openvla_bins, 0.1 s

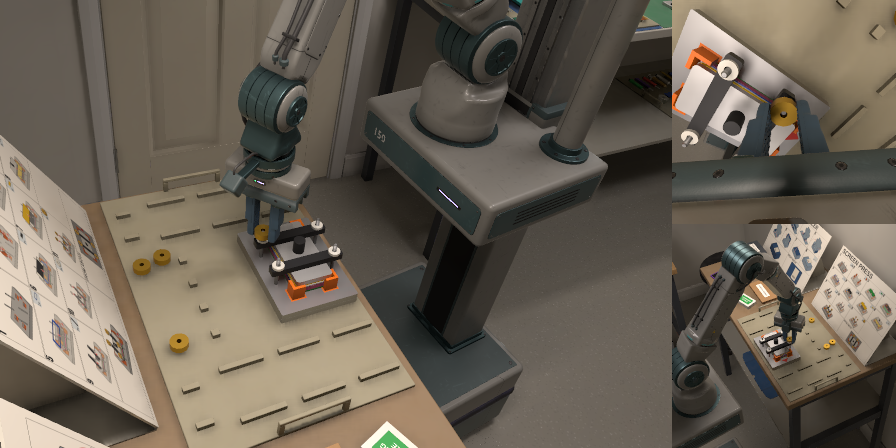R -107 7 975, -13 73 67, -92 -34 20, 23. Base. Camera 746, 14 -74 -66

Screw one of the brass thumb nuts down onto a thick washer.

129 128 128 122 158 155 1 128 128 128
